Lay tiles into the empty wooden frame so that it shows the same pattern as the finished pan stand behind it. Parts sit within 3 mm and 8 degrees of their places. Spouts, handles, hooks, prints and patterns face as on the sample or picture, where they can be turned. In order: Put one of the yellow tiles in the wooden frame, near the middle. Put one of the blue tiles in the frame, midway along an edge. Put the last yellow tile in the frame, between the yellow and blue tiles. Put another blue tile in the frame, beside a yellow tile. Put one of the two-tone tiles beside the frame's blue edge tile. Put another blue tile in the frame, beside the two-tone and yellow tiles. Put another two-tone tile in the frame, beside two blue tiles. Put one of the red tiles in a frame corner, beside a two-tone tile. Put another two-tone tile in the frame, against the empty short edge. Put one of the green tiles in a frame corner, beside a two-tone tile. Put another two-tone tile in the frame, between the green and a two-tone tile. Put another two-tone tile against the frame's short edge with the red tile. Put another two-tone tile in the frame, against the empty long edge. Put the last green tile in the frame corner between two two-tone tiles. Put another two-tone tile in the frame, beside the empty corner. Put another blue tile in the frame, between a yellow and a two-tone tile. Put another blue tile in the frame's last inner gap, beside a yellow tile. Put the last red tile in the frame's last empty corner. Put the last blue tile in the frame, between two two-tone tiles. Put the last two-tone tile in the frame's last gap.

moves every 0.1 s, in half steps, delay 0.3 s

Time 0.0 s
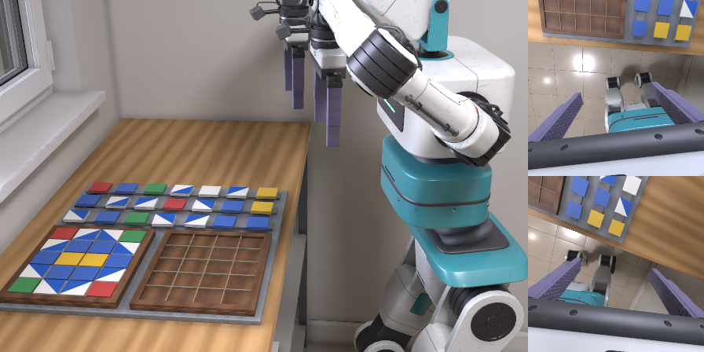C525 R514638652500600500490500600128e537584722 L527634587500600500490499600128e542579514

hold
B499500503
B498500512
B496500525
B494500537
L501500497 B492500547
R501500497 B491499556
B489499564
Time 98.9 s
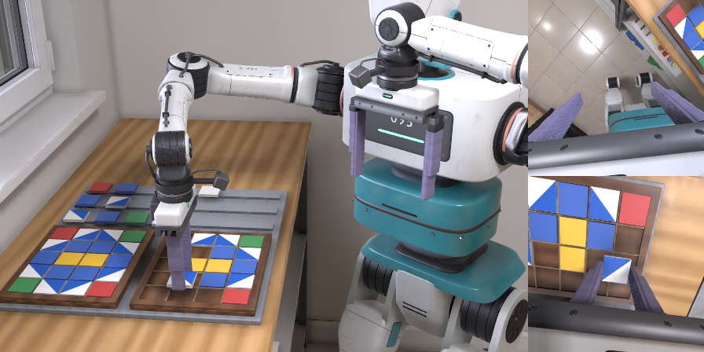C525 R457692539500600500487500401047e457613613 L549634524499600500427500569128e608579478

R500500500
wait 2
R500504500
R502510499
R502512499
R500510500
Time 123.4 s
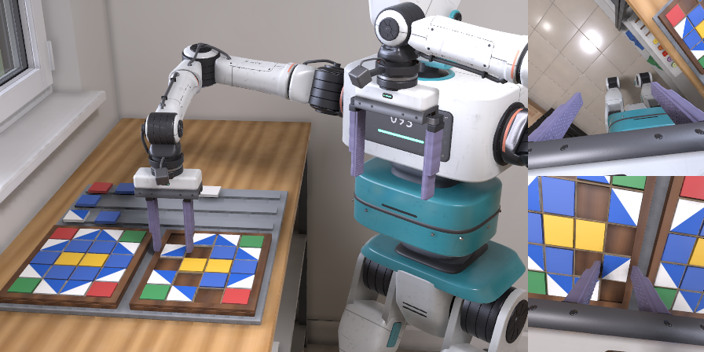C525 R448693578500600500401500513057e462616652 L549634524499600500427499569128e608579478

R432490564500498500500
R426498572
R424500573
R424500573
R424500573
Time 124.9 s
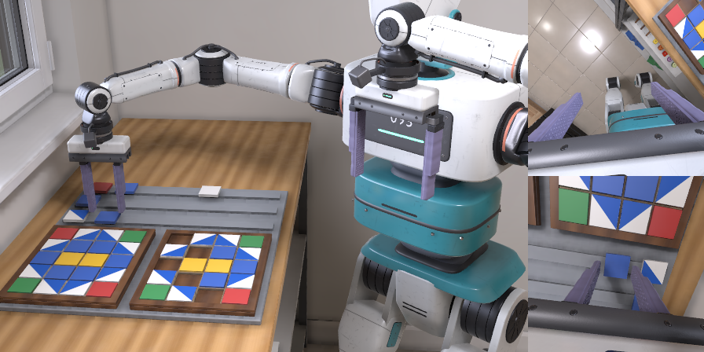C525 R405692620500600499401500511057e467620663 L550634524499600500427499569128e608579478

R500506500
R500512500
R500518500
R499518498
R500512500
R500506500
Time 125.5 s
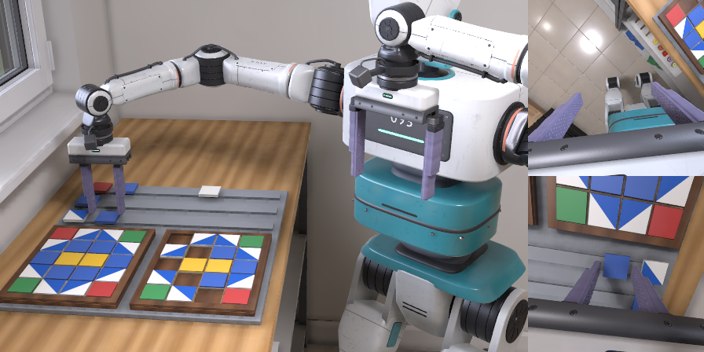C525 R405694620500600500401500511057e467620663 L550634524499600500427499569128e608579478

hold
hold
R500500500500498500485
hold
hold
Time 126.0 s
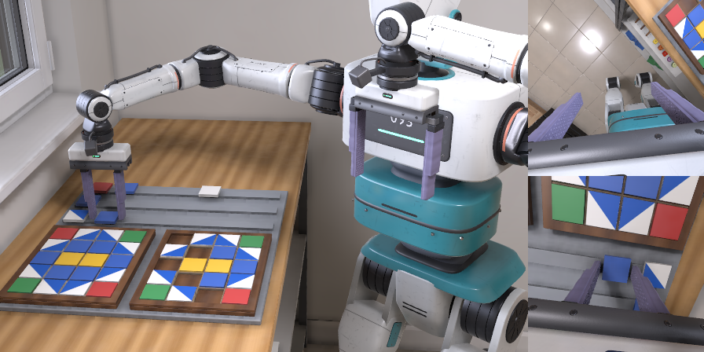C525 R405696620500600500401500511057e467621663 L550634524499600500427500569128e608579478

hold
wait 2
R500498500
R501490497
R504480494
R516470479
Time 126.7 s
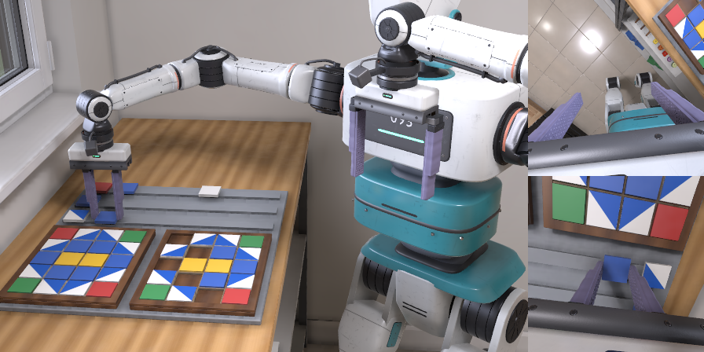C525 R405696620500600500401500510047e467621663 L550634524499600500427500569128e608579478

R530462461500502500500
R547470438
R561486422
R566496414
R568500413e488484474
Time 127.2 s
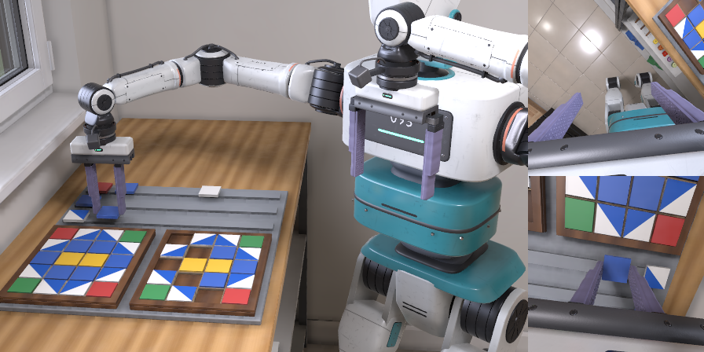C525 R410689614499600500401500511047e467620663 L549634524499600500427500569128e608579478

R568500413
R568498413
R568502413
R568502413
R567500411499502498500
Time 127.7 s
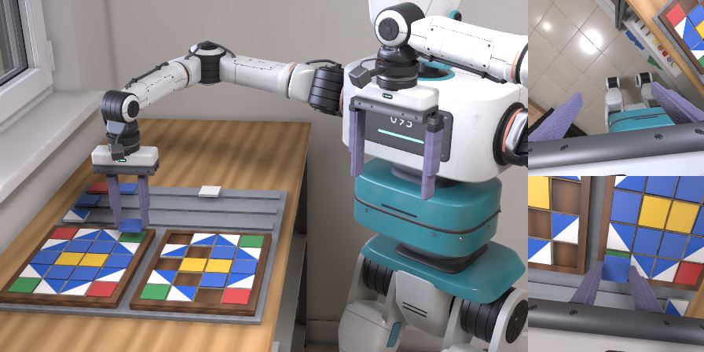C525 R428688590499600500401499511047e463616655 L550634524499600500427500569128e608579478

R567500411e483480430
R566502414e486480426
R564504419e489486425
R555510431e494492436
R541514444
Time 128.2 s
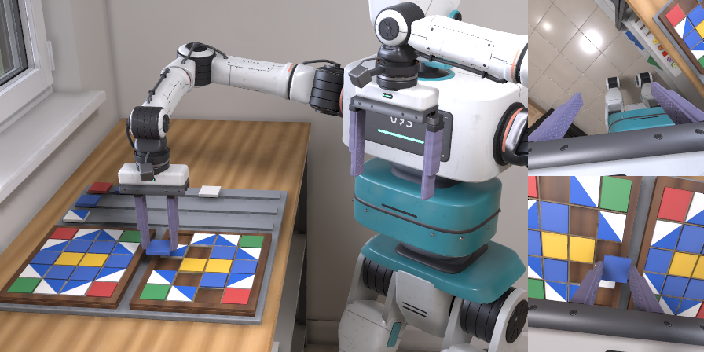C525 R446689566500600501401500512047e458612637 L549634524499600500427500569128e608579478

R525512465
R513510483
R506504493
R501500497
hold
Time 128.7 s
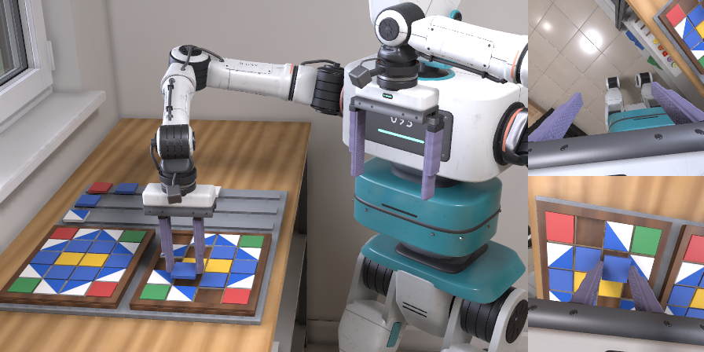C525 R458692551500600500401500512047e457611625 L550634524499600500427500569128e608579478

hold
R500504500
R500508500
R500512500
R500510500
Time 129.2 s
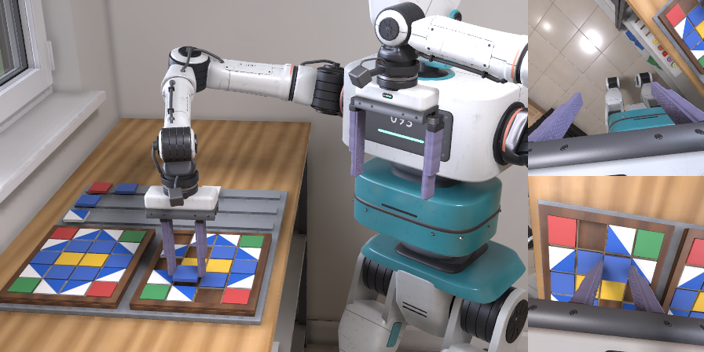C525 R458693550500600500401500512047e457611624 L550634524499600500427500569128e608579478

R501508502
R501504502501500502510
R500502500
hold
hold
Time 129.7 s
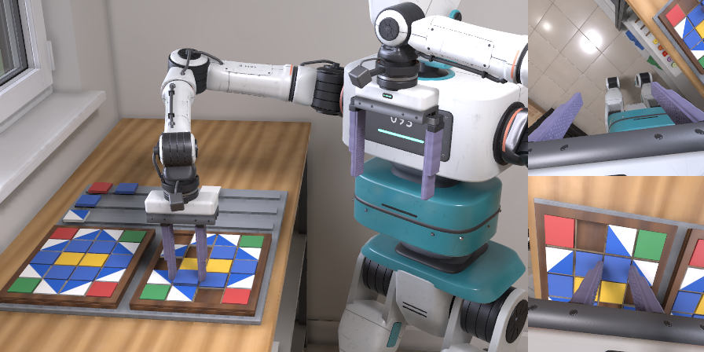C525 R458695551500600500401500512047e457612624 L549634524499600500427500569128e608579478

hold
hold
R499492503500506500500
R496482508500514500500
R489474528500524500500
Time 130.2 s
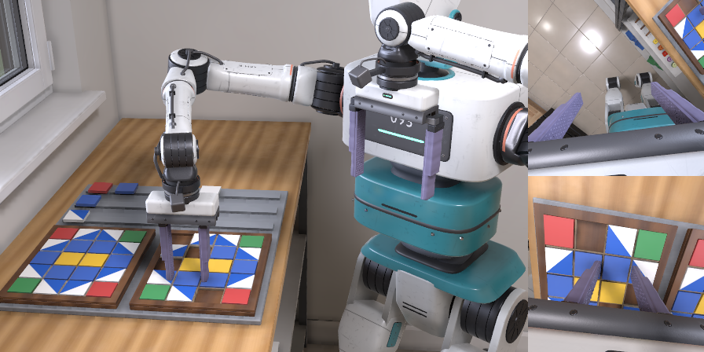C525 R458695550499600500401499513057e457612624 L550634524499600500427499569128e608579478

R477474549500530500500
R467480572499534498500
R462492587499534498500e512508585
R458498594500534500500e518512589
R456500595503534501500e522514583
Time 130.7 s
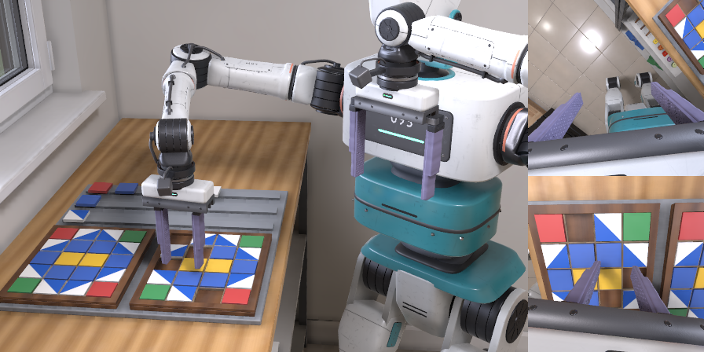C525 R454689561500600500406500534057e458612635 L550634524499600500427499569128e608579478

R454500596502536499500
R457500597502536499500
R457500597500534500500
R456500595501534502500
R454500596503534501500
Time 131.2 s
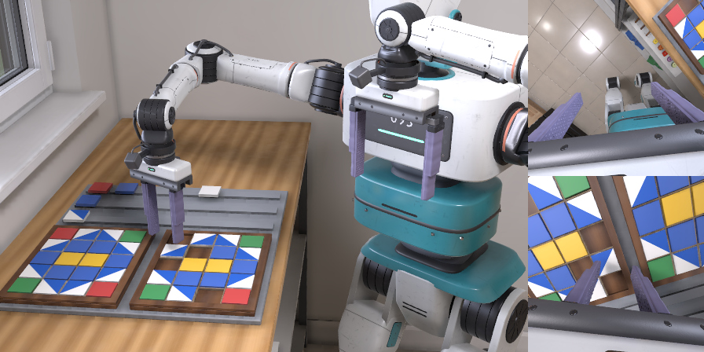C525 R442689587500600500423500563057e464617658 L549634524499600500427499569128e608579478

R454500596502534499500
R457500597502534499500
R457500597501534502500
R456500595501534502500
R456500595502536499500
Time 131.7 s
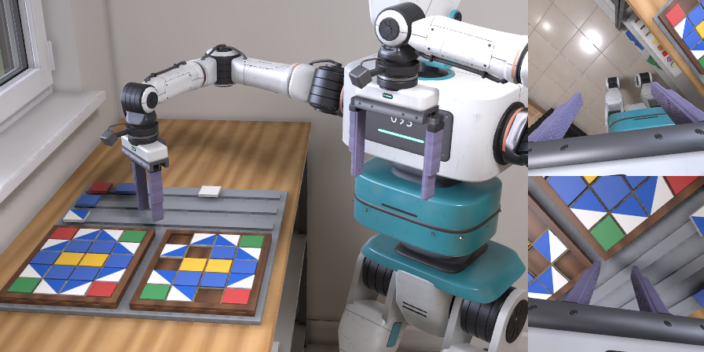C525 R430689613500600500447500585057e474624674 L549634524499600500427499569128e608579478

R457500597502536499500e521516518
R456500595501534502500e516516515
R457502592501534502500e512510510
R459506590503534501500e506506504
R464510577503532501500
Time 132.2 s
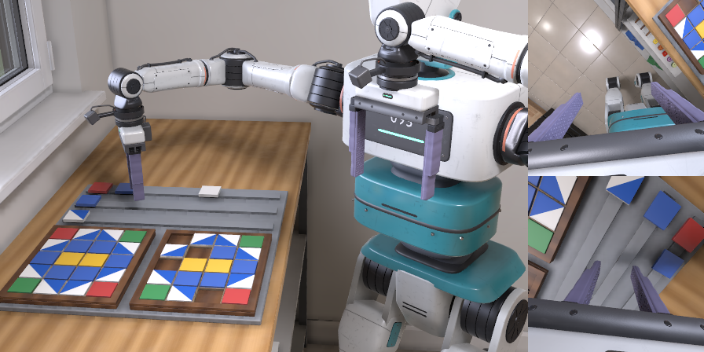C525 R418689639500600499478501597057e481628681 L549634524499600500427499569128e608579478

R473516561503530501500
R482514539501522502500
R490510519500514500500
R496506506
hold
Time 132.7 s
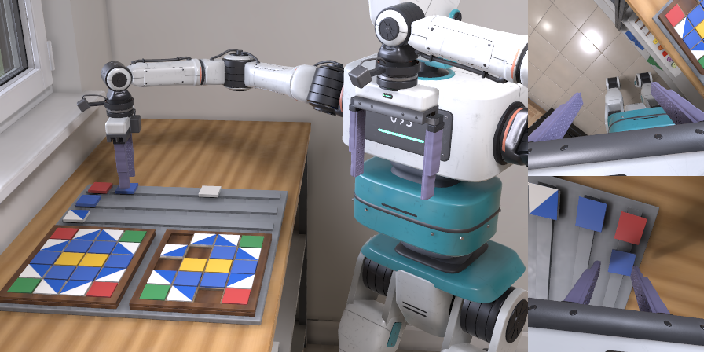C525 R410691658500600500505500600057e482629681 L549634524499600500427499569128e608579478

hold
hold
R500506500
R498514501
R498518501
R499516498
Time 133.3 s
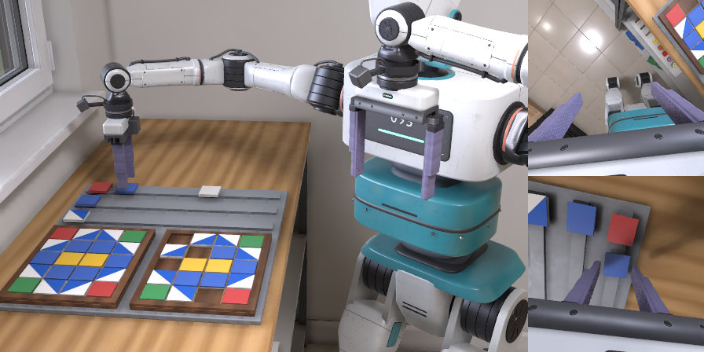C525 R410692659500600500508500600057e482629681 L550634524499600500427499569128e608579478

R500512500
R500506500
hold
hold
R500500500500500500485
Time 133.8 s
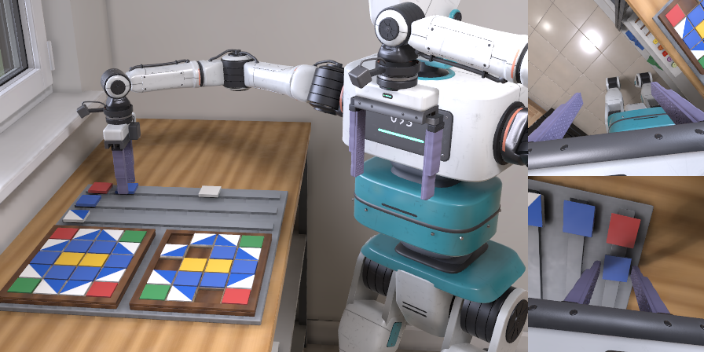C525 R410696659500600500508500600057e481629681 L550634524499600500427499569128e608579478

hold
hold
hold
hold
hold
R500496500
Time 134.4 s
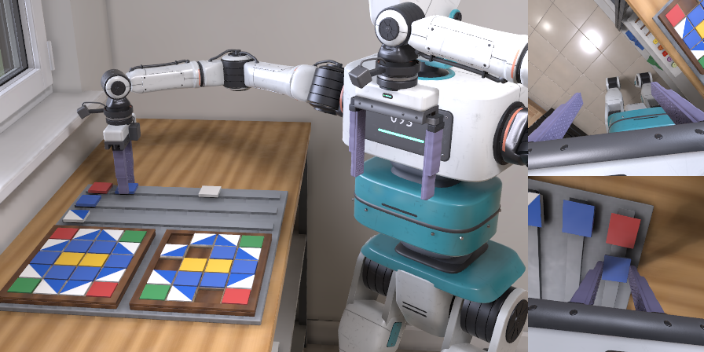C525 R410696659500600500508500600047e481629681 L550634524499600500427500569128e608579478

R501488497
R508476486
R519464470
R534466449
R548478427500502500500
R556490413
R558498408
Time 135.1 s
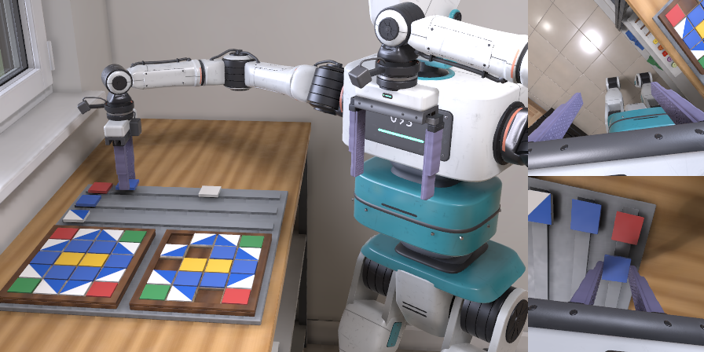C525 R412690654500600500508500600047e483629682 L549634524499600500427500569128e608579478

R560500408e490500491
R560500408499502498500e484496487
R559500406e480492482
R559502406
R559500406
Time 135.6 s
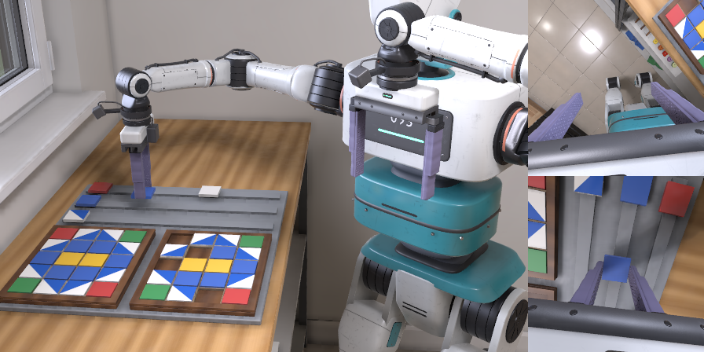C525 R427689631499600501509499600047e482629681 L550634524500600500427500569128e608579478

R560500408497502499500
R560500408497502499500
R558500408
R558502408
R556504409
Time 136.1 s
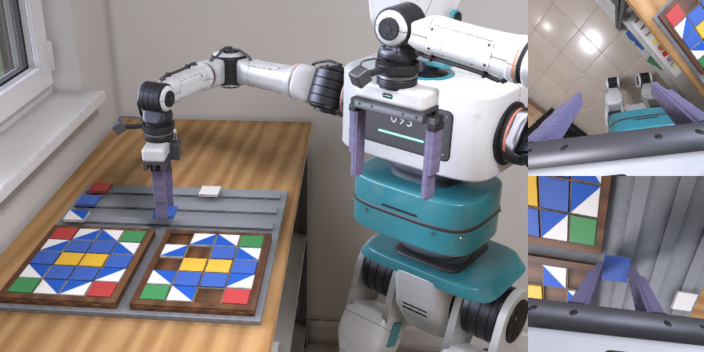C525 R443689605499600501511499599047e473623672 L550634524499600500427500569128e608579478

R551506419499502498500e465470434
R542512434e473472438
R530514453
R517512472
R508506488
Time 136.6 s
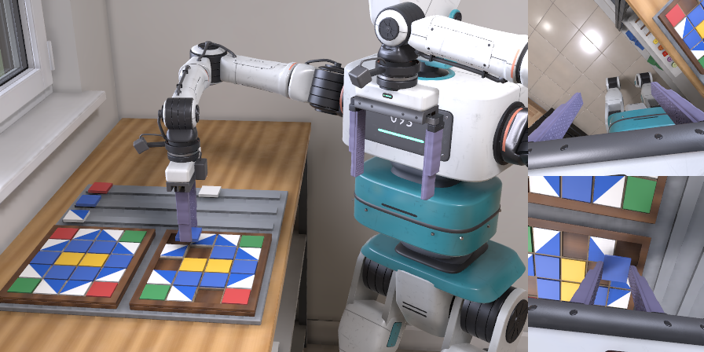C525 R458690582500600501512499599047e463615654 L549634524499600500427500569128e608579478

R503502497498500501500
R500500500
hold
hold
R498504501
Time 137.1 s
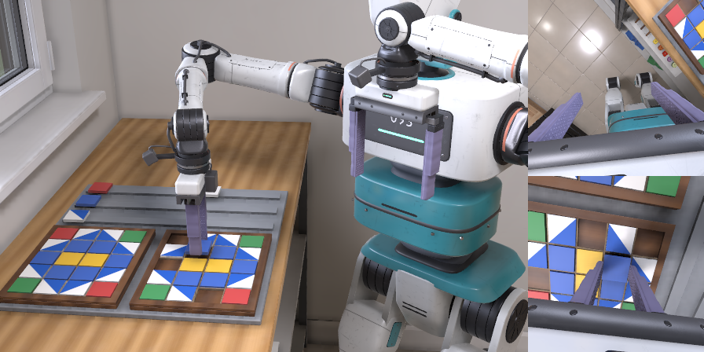C525 R462692576500600500512500599047e461615651 L550634524499600500427500569128e608579478

R498508501
R498510501
R500508500
R500506500
R500504500500500500510
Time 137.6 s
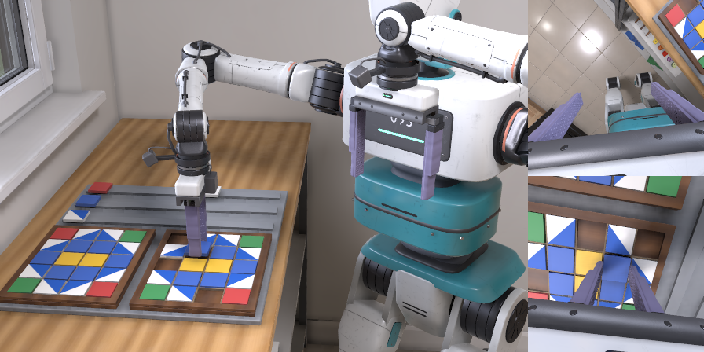C525 R461694576500600500512500599047e461615651 L549634524499600500427499569128e608579478

hold
hold
hold
hold
hold
